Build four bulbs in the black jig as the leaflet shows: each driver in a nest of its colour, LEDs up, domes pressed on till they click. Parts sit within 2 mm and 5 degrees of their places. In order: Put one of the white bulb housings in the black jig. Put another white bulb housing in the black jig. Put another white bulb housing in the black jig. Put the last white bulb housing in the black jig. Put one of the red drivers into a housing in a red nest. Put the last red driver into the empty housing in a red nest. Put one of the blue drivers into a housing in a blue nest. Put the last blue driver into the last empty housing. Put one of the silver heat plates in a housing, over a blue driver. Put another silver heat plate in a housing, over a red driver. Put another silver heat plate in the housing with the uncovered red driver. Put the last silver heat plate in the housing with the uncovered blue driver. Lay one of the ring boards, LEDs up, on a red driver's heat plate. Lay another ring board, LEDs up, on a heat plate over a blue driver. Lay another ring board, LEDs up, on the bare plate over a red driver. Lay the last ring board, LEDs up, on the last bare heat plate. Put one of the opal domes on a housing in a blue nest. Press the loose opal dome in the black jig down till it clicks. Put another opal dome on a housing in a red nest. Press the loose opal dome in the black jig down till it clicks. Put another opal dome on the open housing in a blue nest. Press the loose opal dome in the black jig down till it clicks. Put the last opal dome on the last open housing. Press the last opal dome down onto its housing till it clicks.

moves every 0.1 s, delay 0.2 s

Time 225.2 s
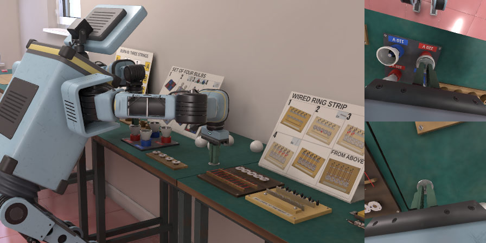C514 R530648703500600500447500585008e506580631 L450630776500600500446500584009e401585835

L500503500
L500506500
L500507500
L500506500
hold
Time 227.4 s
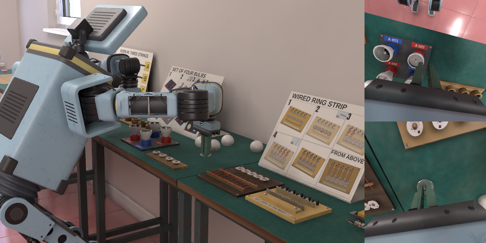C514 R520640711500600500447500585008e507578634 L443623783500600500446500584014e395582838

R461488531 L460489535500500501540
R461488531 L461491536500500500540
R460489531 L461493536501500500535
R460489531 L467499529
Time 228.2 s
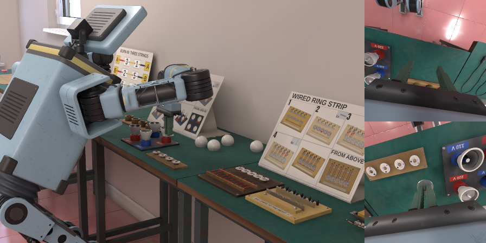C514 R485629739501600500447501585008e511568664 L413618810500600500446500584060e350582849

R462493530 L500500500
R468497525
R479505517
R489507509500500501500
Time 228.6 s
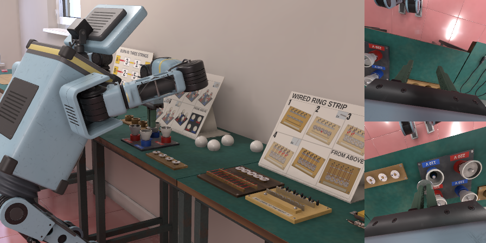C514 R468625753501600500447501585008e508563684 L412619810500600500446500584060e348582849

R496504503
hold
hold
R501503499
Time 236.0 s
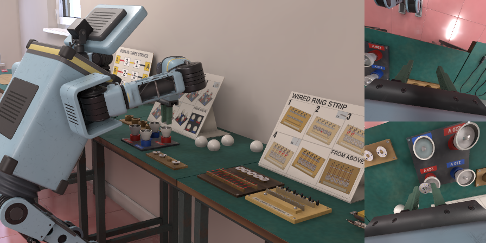C514 R484625766500600499447501585030e506565690 L413619810500600500446500584060e348581849

hold
hold
hold
R501504499
R501508499
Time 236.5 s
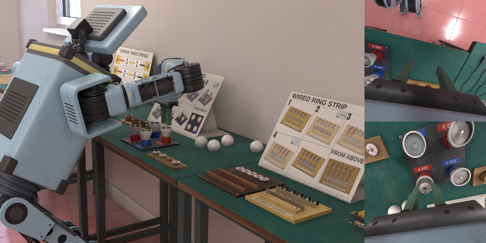C514 R484627769500600500447500585030e505567695 L413619810500600500446500584060e348581849

R500508500
R500506500
hold
R500502500500500501510
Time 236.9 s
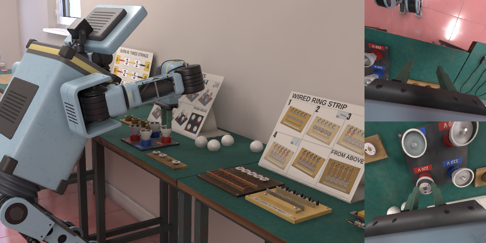C514 R484630769500600500447500585030e505568695 L413619810500600500446500584060e348581849

R500501500500500500508
R500500500500500500500
hold
hold
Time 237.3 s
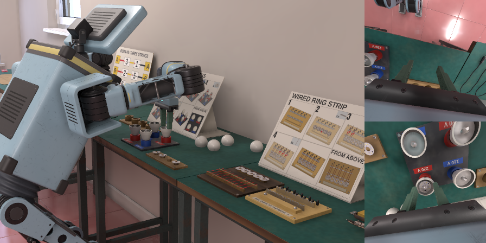C514 R484631769500600500447500585038e505569695 L413619810500600500446500584060e348581849

hold
R501488497
R501478490
R504484473e506488475
R507495455
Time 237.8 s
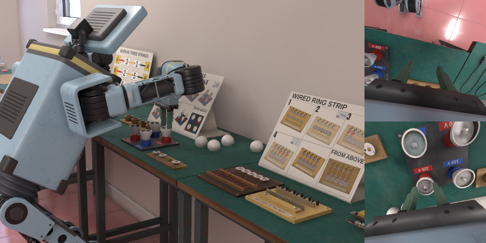C514 R484629768500600500447500585038e506568694 L413619810500600500446500584060e348581849

R508502447
R508506447
R507508447e506506447
R507509448e502506447
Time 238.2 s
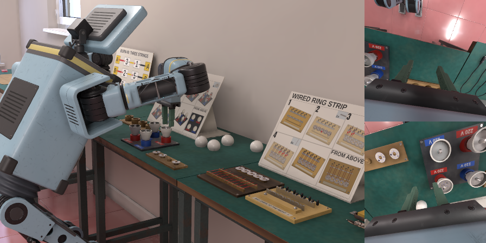C514 R487625751500600500447500585038e510565677 L413619810500600500446500584060e348581849

R508510447e498507445
R508511447499500500500
R508510448
R507511449
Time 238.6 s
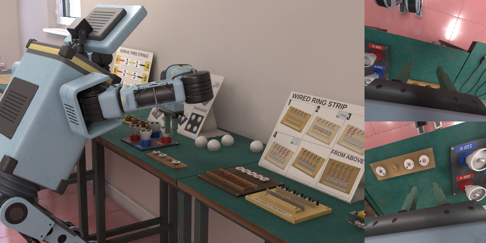C514 R490629728500600501447499584038e511568653 L413619810500600500446500584060e348581849

R507513450
R507514454
R505515467
R503515481
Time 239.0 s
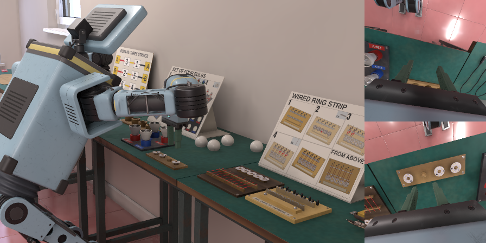C514 R493634705500600500447500584038e504575628 L413619810500600500446500584060e348581849

R501509492
hold
R501500500
hold
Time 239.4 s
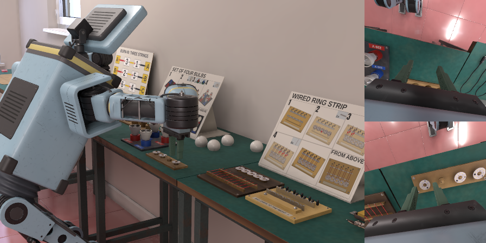C514 R495640694500600500446500584038e499580618 L413619810500600500446500584060e348581849

R500501500
R500506500
R501511500
R501511500
R500507500
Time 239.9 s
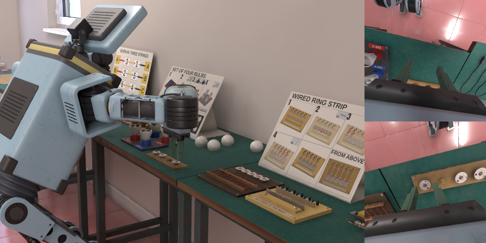C514 R495641694500600500447500584038e499580618 L412619810500600500446500584060e348581849

R500504500
R500503500
hold
hold
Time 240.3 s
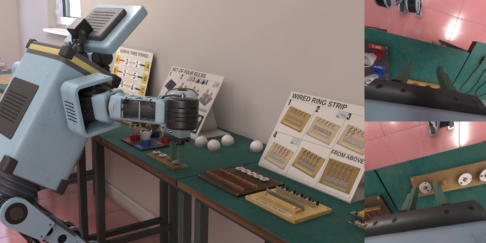C514 R495644694500600500447500585038e499581618 L413619810500600500446500584060e348581849

R500500500500500500488
hold
hold
hold
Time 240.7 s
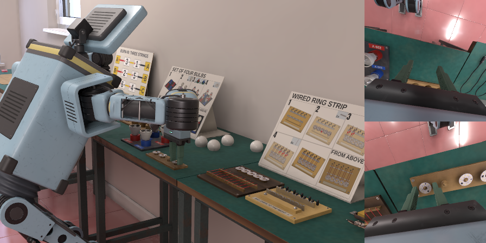C514 R495645694500600500447500584030e499581618 L413619810500600500446500584060e348581849

R500500500500500500494
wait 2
R499488501
R497476505e502489504 Le501500500
R490475519e511483520
R483480534
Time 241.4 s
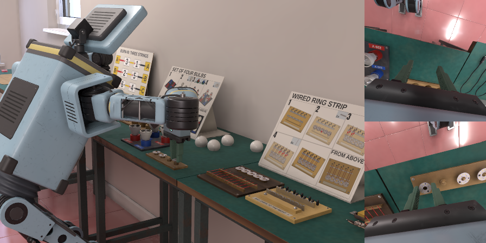C514 R495641695500600500447500585030e499581618 L413619810500600500446500584060e348581849

R479485542
R477488544
R477490544
R477490544e509483556
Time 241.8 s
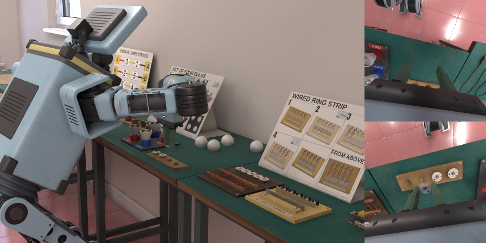C514 R487633710500600499447501585030e506573633 L413619810500600500446500584060e348581849

R477490544
R478490544
R478491544
R478492544
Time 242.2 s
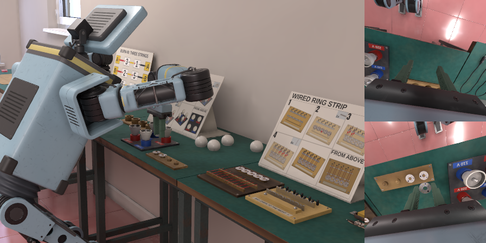C514 R477628730500600499447501585030e511567658 L412619810500600500446500584060e348581849

R478494543e491492548
R479497539e488492544
R485502529
R491508518
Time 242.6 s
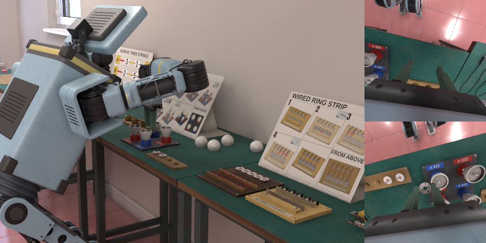C514 R467625749500600499447501585030e508563681 L413619810500600500446500584060e348581849

R496507508
hold
hold
R501503500
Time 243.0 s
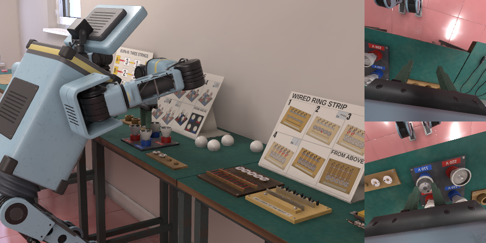C514 R464627756500600500447500585030e505563692 L413619810500600500446500584060e348581849

R501507500
R501508500
R500506500
R500504500
R500502500500500500510
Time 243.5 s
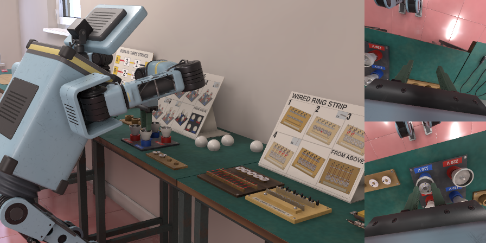C514 R464630756500600500447500585030e506565692 L413619810500600500446500584060e348581849

R500501500500500500508
hold
hold
hold
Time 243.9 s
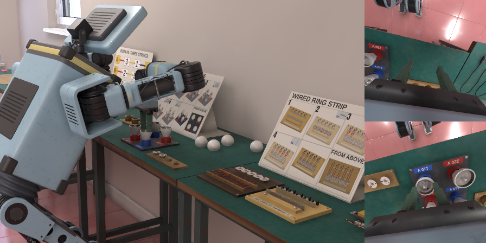C514 R464631756500600500447500585038e506565692 L413619810500600500446500584060e348581849

hold
R500487498
R502477494
R509484477
R516497460500500500503e511498457
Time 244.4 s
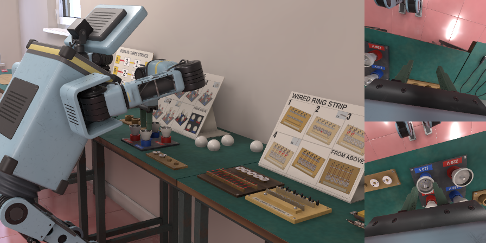C514 R464627755500600500447500585038e506564691 L413619810500600500446500584060e348581849

R519507453e511504450
R518514453e509511450
R516521457e506515454
R513525464e503515461
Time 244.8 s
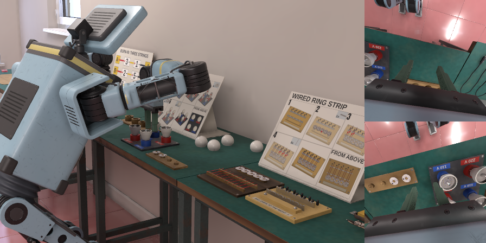C514 R471627738500600501447500585041e510563675 L413619810500600500446500584060e348581849

R508526478
R503523492
R501513498
hold
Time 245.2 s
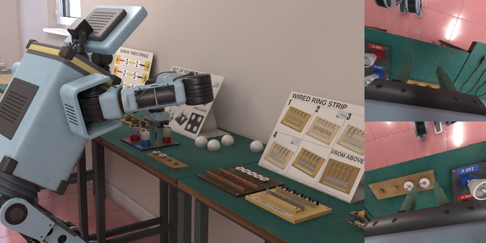C514 R475637725500600500446500584041e511570658 L413619810500600500446500584060e348581849

R500500500
hold
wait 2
R500506500
R501512500
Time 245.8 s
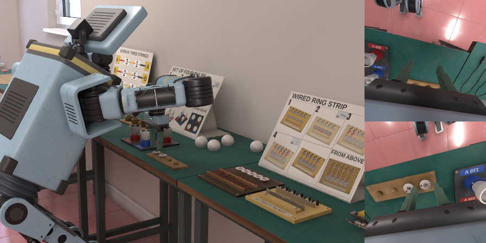C514 R476640725500600500447500585041e512572658 L413619810500600500446500584060e348581849

R501511500
R500507500
R500504500
R500503500
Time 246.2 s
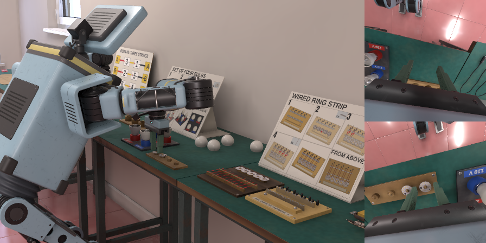C514 R476644725500600500447500585041e512574658 L413619810500600500446500584060e348581849

hold
hold
R500500500500500500485
hold
hold
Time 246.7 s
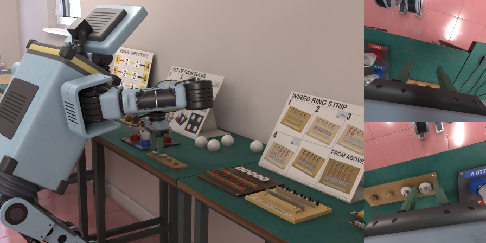C514 R476645725500600500447500585041e512575658 L413619810500600500446500584060e348581849

hold
hold
R500500500500500500495
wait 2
R500487500
R499473502
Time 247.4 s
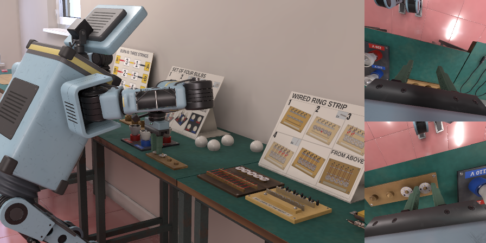C514 R476645725500600500447500585029e512575658 L413619810500600500446500584060e348581849

R494465512
R488464524e496475528
R482473536
R479484544
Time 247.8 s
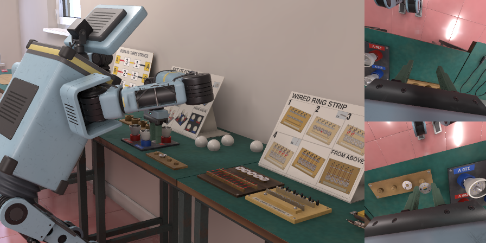C514 R474633729500600500447500585029e512570660 L413619810500600500446500584060e348581849

R477491547
R476493548e485492554
R476494548e482493551
R477495548e480497548
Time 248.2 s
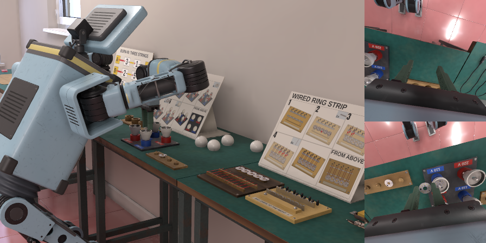C514 R465626748500600499447501585029e508563682 L413619810500600500446500584060e348581849

R478498547e477499546
R479501544
R485507532
R492511518
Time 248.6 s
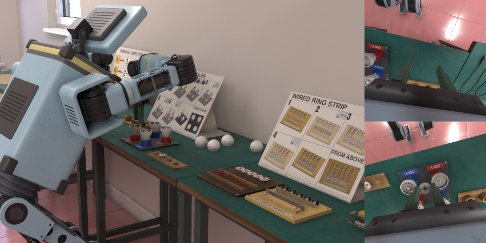C514 R454624769500600499447501585029e499561704 L413619810500600500446500584060e348581849

R497508508
hold
hold
hold
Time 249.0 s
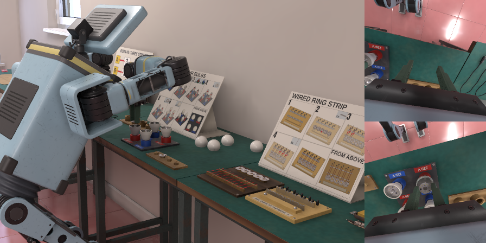C514 R451627777500600500447500585029e494564713 L413619810500600500446500584060e348581849

R501504499
R501508499
R501509500
R500506500
R500504500
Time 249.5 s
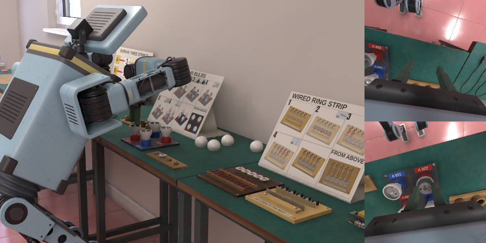C514 R451629776500600500447500585029e494565713 L413619810500600500446500584060e348581849

R500502500500500500510
R500501500500500500508
R500500500
hold
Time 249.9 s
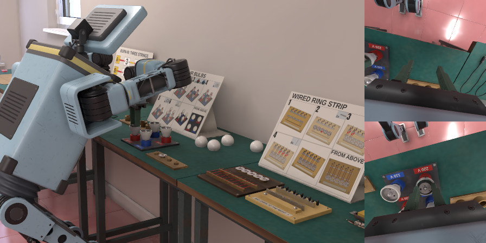C514 R451631776500600500447500585035e494566713 L412619810500600500446500584060e348581849

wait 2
R501487499
R503476495
R510478480
R518487463500500500503e519490465
